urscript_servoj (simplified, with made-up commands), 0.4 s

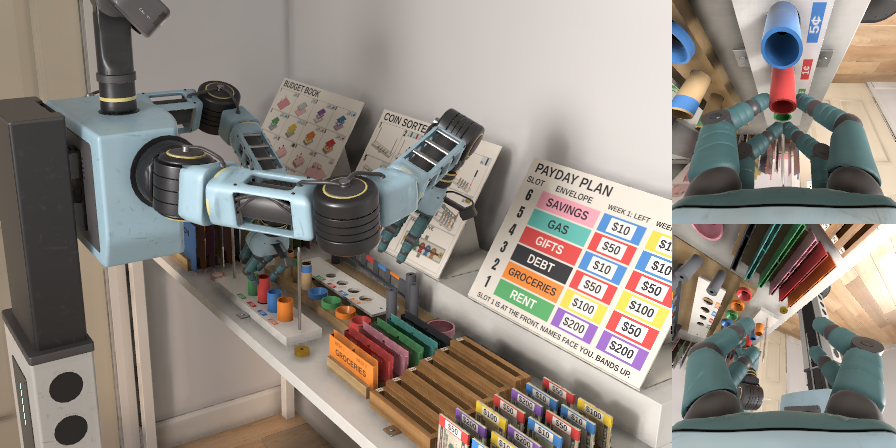R joints 85 64 -74 91 -67 106 -8, 438 -293 251, -27 32 -91, -77 -64 0, 60, tips 19 -38 131, 19 38 131, -19 38 131, -19 -38 131. L joints 92 10 -114 106 -92 94 -85, 349 78 82, 0 45 -89, -100 0 0, 21, tips 19 17 130, 19 -20 131, -19 -7 131, -19 4 131. Torso joints 712. Base. Camera -395 -1441 788, 49 80 -34, 85 -52 0
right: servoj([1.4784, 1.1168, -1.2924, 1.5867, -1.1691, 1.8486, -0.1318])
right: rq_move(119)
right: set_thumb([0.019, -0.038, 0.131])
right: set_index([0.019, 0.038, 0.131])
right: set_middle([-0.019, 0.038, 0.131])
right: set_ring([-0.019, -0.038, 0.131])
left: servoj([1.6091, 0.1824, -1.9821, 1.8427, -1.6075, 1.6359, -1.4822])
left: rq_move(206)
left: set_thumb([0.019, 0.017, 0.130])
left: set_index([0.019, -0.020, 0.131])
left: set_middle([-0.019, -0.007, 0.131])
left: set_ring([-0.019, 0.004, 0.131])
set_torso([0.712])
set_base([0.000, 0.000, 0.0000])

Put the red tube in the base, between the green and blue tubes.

right: rq_move(118)
right: set_thumb([0.019, -0.039, 0.131])
left: servoj([1.5841, 0.1733, -2.0038, 1.8219, -1.6324, 1.6150, -1.4837])
left: rq_move(240)
left: set_thumb([0.019, 0.008, 0.127])
left: set_index([0.019, -0.005, 0.125])
left: set_middle([-0.019, 0.008, 0.123])
left: set_ring([-0.019, -0.012, 0.122])
set_base([0.000, 0.000, 0.0002])
